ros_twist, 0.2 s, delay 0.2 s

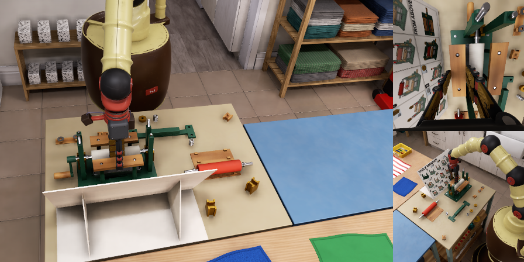R 574 -377 120, 0 0 -100, -92 40 0, 39. Base. Camera 1307 -782 1017, -53 51 -68, 62 78 11

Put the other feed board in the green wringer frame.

twist: {linear: {x: 0.000, y: 0.000, z: 0.000}, angular: {x: 0.00, y: 0.00, z: 0.00}}
gripper: {position: 0.054}
cmd_vel: {linear: {x: 0.000, y: 0.000}, angular: {z: 0.00}}
